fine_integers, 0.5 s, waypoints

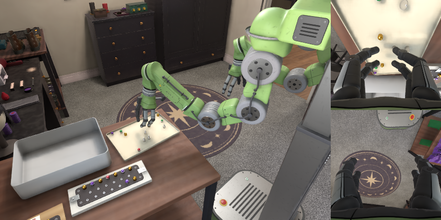R 362 -142 61, 0 0 -100, 0 100 0, 126, tips 18 -74 147, 18 74 147, -18 74 147, -18 -74 147. L 477 416 58, 6 26 -96, -97 23 1, 29, tips 18 22 147, 18 -23 146, -18 -23 146, -18 22 147. Base. Camera -209 836 705, 63 -51 -59, -65 -76 -4
36198,-14160,6129,3,31393,-2,12610,1842,-7382,14668,1842,7363,14674,-1842,7363,14674,-1842,-7364,14674,47674,41620,5779,-18082,22983,2522,2895,1831,2240,14690,1842,-2254,14642,-1842,-2284,14630,-1842,2243,14667,0,0,0

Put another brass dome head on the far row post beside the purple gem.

36196,-14136,6111,3,31387,17,12610,1842,-7381,14668,1842,7362,14675,-1842,7362,14675,-1842,-7362,14674,48796,40062,5345,-17979,23059,2333,2925,1882,2220,14634,1842,-2264,14658,-1842,-2238,14649,-1842,2271,14634,8,-5,0
